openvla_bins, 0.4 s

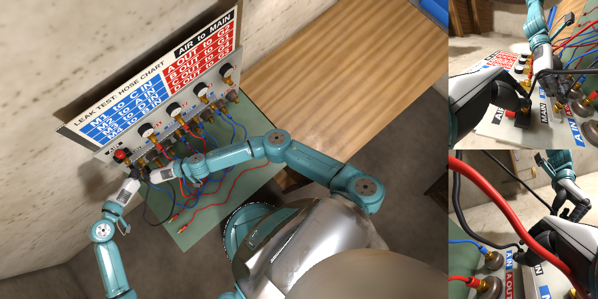R -284 88 1075, -61 -10 79, -76 35 -55, 12, tips 15 28 124, 15 66 126, 6 44 74. L -317 80 978, -14 -53 83, -68 66 31, 0, tips 15 -39 124, 17 -56 126, 7 -45 63. Base. Camera 2104, 0 -25 -97

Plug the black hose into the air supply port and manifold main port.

128 129 128 134 122 126 31 128 128 128 128 128 128 128 128 128 131 131 127 130 124 126 0 128 128 128 128 128 128 128 128 128 128 128 128
